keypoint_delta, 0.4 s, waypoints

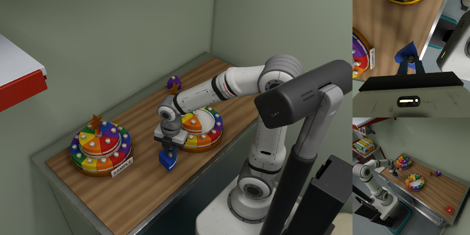R -20 893 765, -1 100 0, 93 1 -38, 18. Base. Camera 1941, 0 68 73, 100 0 0

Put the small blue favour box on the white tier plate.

R536436600506501481502500520 B500500500
